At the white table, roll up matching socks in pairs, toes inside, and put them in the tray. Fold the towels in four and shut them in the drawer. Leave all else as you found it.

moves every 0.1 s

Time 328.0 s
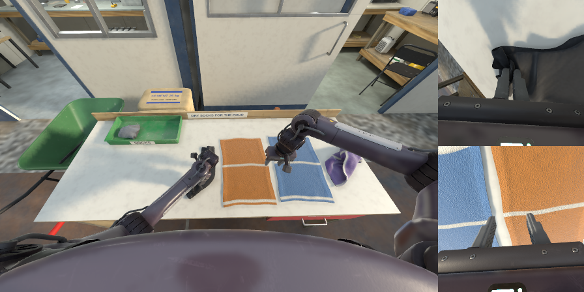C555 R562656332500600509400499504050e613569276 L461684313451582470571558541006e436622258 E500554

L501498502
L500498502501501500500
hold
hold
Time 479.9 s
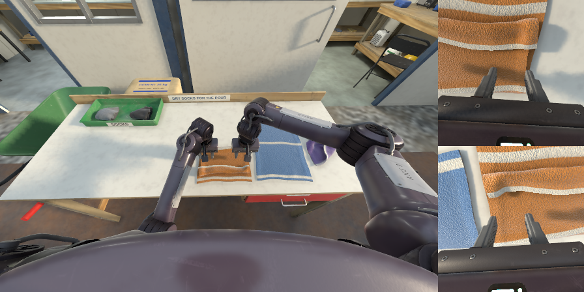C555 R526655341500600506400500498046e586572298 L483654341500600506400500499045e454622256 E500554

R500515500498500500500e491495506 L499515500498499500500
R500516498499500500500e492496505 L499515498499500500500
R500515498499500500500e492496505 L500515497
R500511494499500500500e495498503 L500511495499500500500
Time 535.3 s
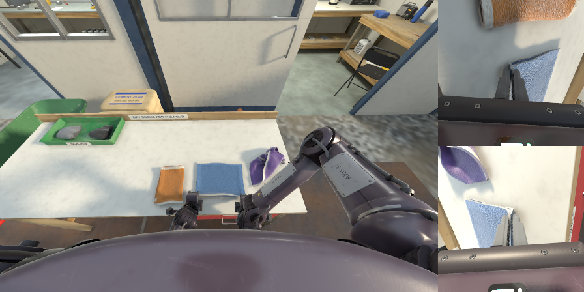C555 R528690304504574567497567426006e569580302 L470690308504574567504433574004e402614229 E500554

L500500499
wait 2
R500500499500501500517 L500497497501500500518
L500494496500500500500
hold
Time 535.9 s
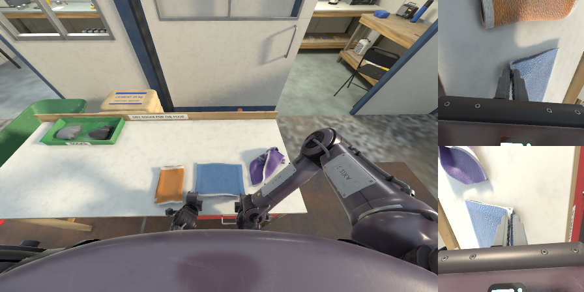C555 R528690304505574567496567426010e569580302 L470689307504574567504433574006e401614228 E500554

L501498498
hold
hold
hold
hold
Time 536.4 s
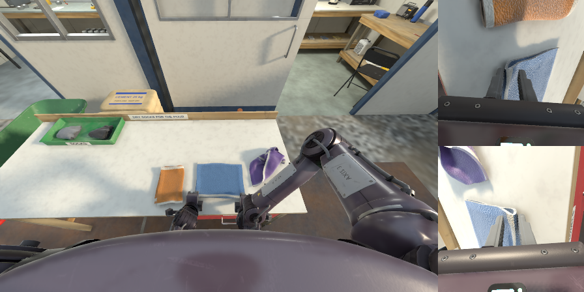C555 R528690304505574567496567426023e569580302 L470689307504574567504433574022e401614228 E500554

R500497498499499500500 L500498498
R500494496 L500495497499500501500
R500490493498500500500 L500491494498500501500
R500486490496500501500 L500488492497499500500
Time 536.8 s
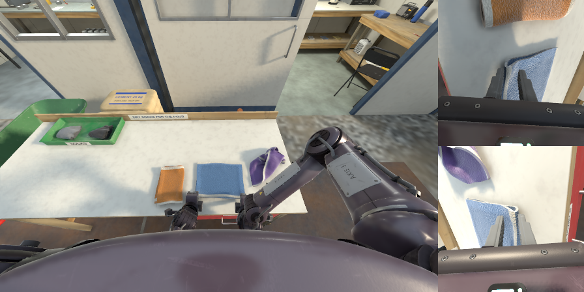C555 R528686302504576565496565424023e572579302 L470686305503576565504435576022e401613228 E500554

R500485491495500501500 L500487491496498499500
R500486494495501501500 L500487492495497499500
R502488501493504502500 L500489495494494498500
R504490508492507502500 L500491498494491496500
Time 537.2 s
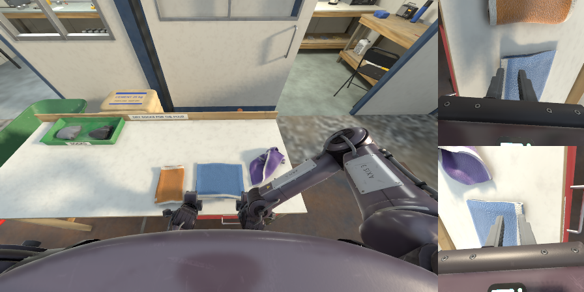C555 R529681302505582557492557418023e582577299 L470681303501581559496441581022e400613227 E500554

R506491514491508502500 L501493499493489495500
R506492515490509503500 L501493499493487494500
R506492517490509503500 L501494499493486494500
R506492517490509503500 L501494500492486494500
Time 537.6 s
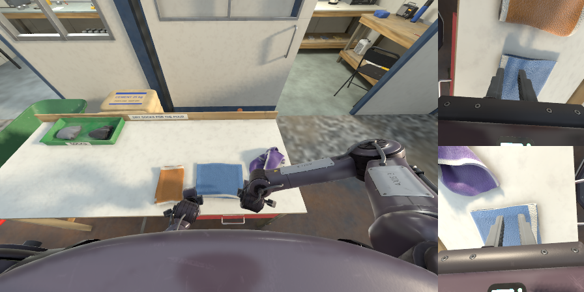C555 R531677309508590543478544413023e594578292 L470678303498587550475451584022e403615226 E500554

R505492516490510503500 L501493500492487494500
R505492516489510503500 L500493500493487494500
R505492516489509502500 L500494500493487494500
R505492517490509502500e498491506 L501494499493487494500
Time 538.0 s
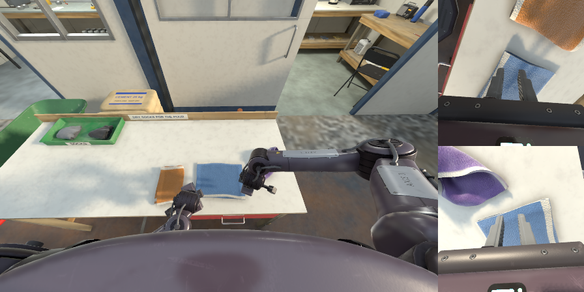C555 R534674316509596526464528411023e596577291 L471676303497592538454465582022e409617223 E500554

R504492516491510503500 L502494499494486494500
R502492516492511503500 L504494499495486494500
R499495516494513503500 L506496500496487494500
R496497517496515503500 L507497500498487493500
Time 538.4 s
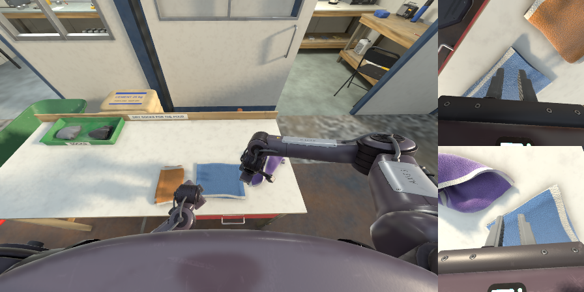C555 R534672324508599514447516417023e594574293 L473674303499595531435476572022e415620222 E500554

R494499516497515503500 L508498500500486493500
R493499515497515503500 L509499499500486494500
R493500515498516502500 L509499499500487494500
R493500517498516502500 L509498500500487493500
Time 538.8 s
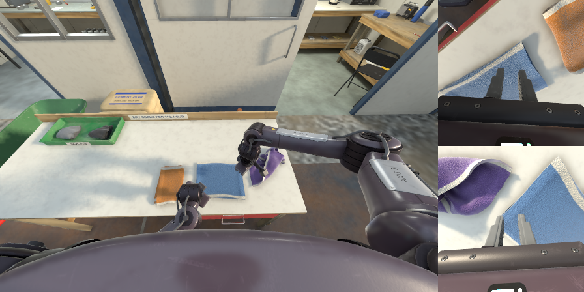C555 R531672331507599508428510432023e589576296 L477673303502595531420483557022e421622220 E500554

R493500516498516503500 L509499500501486494500
R493499516498516503500 L509499499501486494500
R493499516498516503500 L510498499500487493500
R492499516498516503500 L510498500500487493500
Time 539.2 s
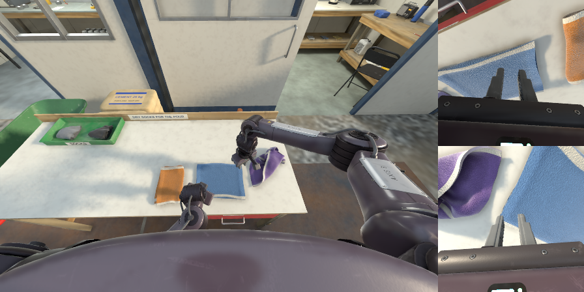C555 R528672339503600503413504452023e584577298 L481673304505595532408492539022e428623218 E500554

R491499516498516502500 L510499500500487494500
R489500515498515502500 L510499500501487495500
R482502513499515502500 L513500502501488496500e518502504
R475504510500515501500 L517503503500490497500e519503509
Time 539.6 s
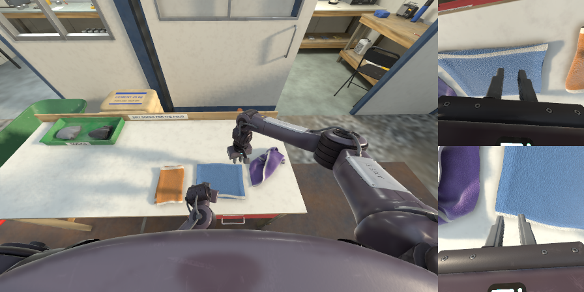C555 R522673346501600500404500474023e576579300 L486673305506594534402499521022e435624217 E500554

R469505508500515501500 L520504503500491498500e518504515
R465506507500515500500 L521505504500492500500e519504518
R465506506501515500500 L521505505500493500500e521503517
R467505505501513500500 L519504504500494500500
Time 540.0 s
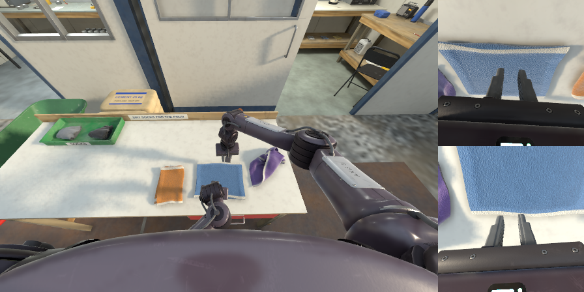C555 R507676349500600500400500496023e560581302 L496676306503594534400500509022e443625223 E500554

R476503503500510500500 L515503502500495500500
R485501501500506500500 L510502501500497500500
R493500500501503500500
hold
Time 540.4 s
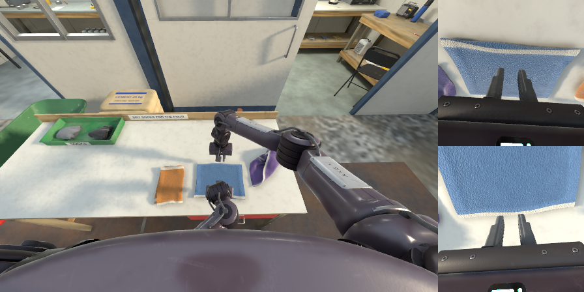C555 R501677350500600500400500505023e551582302 L499677307501594534400499505022e448625226 E500554

hold
hold
R498506499503500500530 L499506500500500500530
R496514500507500500500 L499513501
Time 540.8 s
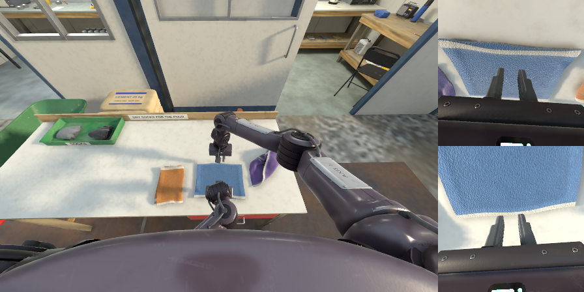C555 R500679350500600503400500505023e551583302 L499679307501594534400499505022e448625226 E500554

R495520501510500500500 L498519502
R495523502511500500500e502510495 L498522503501500499500
R496521501508500500500 L498520501
R497515501505500500500 L499515500
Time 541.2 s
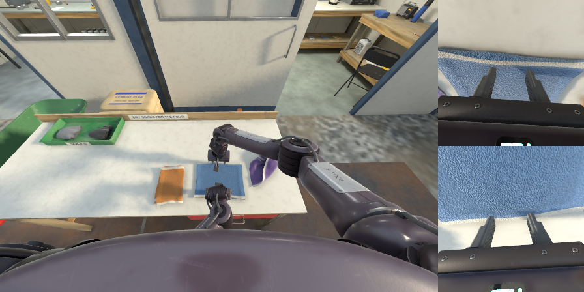C555 R499688352501599516400500505053e552587300 L498688309502594534400500505052e450624221 E500554

R499510500 L500511500
R500507499 L500507499
L500503499
hold
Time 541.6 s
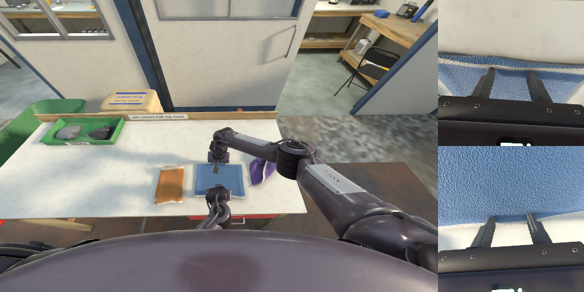C555 R498691352501598517400500505053e551589299 L498691309502594535400500505052e451624220 E500554

hold
R500499499
R500500499 L500501499
R500501499 L500502500
hold
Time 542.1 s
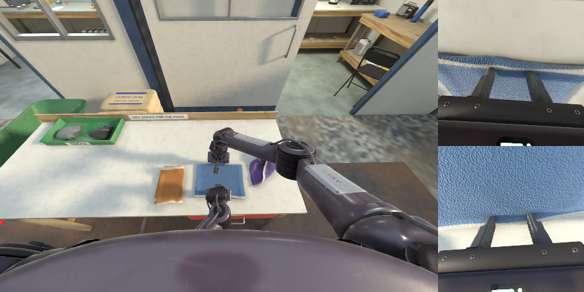C555 R498691352501598517400500505053e551589299 L498691309502594535400500505052e451624220 E500554

R500500499 L500501500
R500501499 L500502500
hold
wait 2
R500500499500500500490 L499501499500500500490
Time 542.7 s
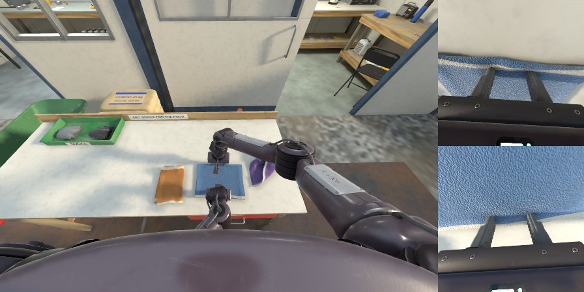C555 R498692352501598517400500505053e550589299 L498692310502594535400500505052e451624220 E500554

R500501499500500500490 L499502499500500500490
R500501499500500500490 L500502500500500500490
R500501499
R500501500500500500494
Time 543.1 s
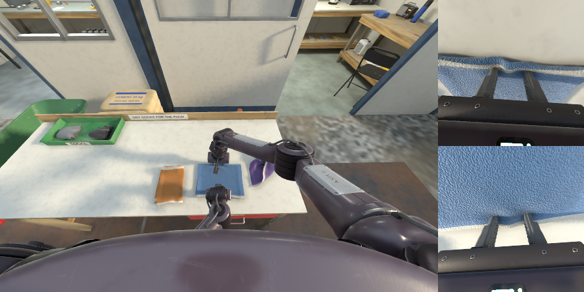C555 R498692352501599517400500505037e550589299 L499692310502594535400500505042e452624220 E500554

L499502499500500500494
R500501499
L500503499
hold
R500502500
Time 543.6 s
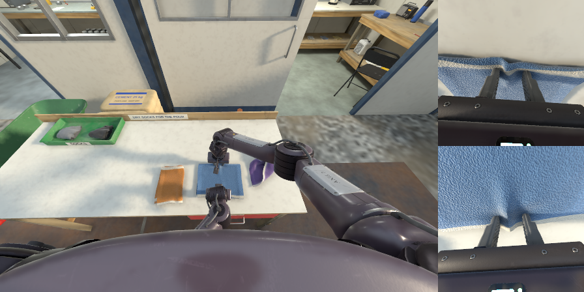C555 R498693352501599517400500505037e550589299 L498692310502594535400501505037e452624221 E500554

hold
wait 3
R501501499500500500490 L500503499500500500490
R501501500500500500490 L500503499500500500490
R500502500500500500490 L500502499499500500490
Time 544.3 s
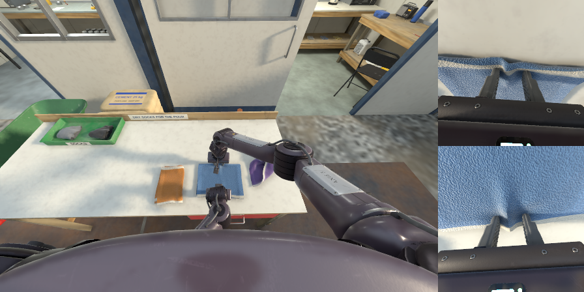C555 R498693353501599517400500505037e549589299 L499692310502594535400500505036e452624221 E500554

hold
R501502499501500500494 L499503499500500500496
hold
hold
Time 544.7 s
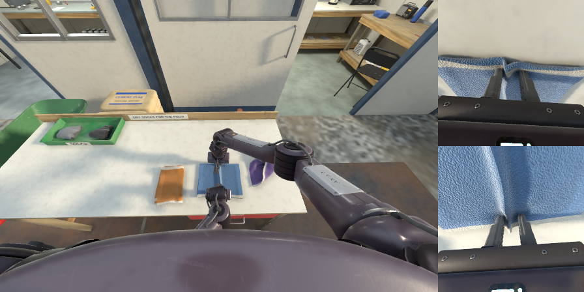C555 R498693353501598517400500505023e550590299 L498692310502594535400501505027e452624221 E500554

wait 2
L500504499
hold
R501503499 L500503499
hold
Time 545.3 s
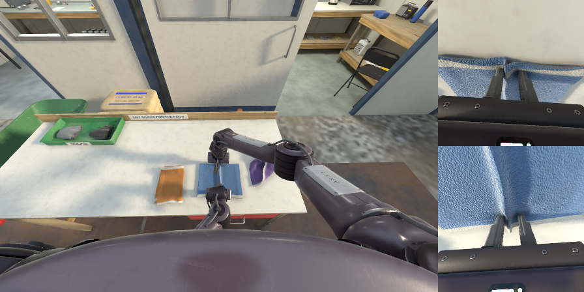C555 R498693353501598518400500505023e550590299 L499692311502594535400501505024e452624221 E500554

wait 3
R501502499500500500490 L500503498499500500490
R501502499500500500490 L500503498499500500490
R501503499500500500490 L500503499500500501490
hold
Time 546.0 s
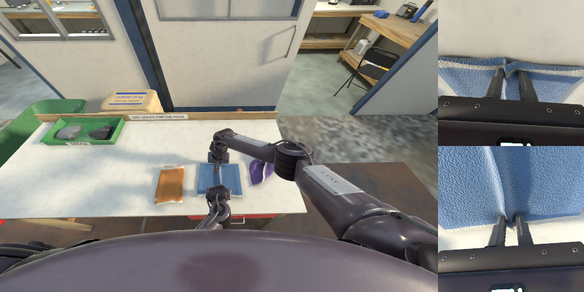C555 R498693353500598517400500505014e550590299 L499692311502594535400500505017e452624221 E500554

R501502499500500500492
R501502499500500500493 L499504498499500500492
R501503499500500500495 L499504498499500500492
L499504498499500500495
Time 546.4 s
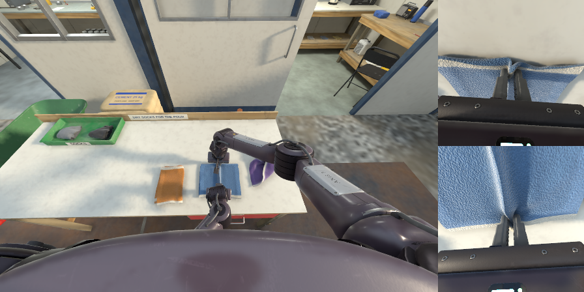C555 R498693353500598517400499504007e550589299 L499692311502594535400500505009e452624221 E500554

L499504498500500500495
R500502499 L499503498500499500495
hold
R500503499 L499504498499500500500
hold
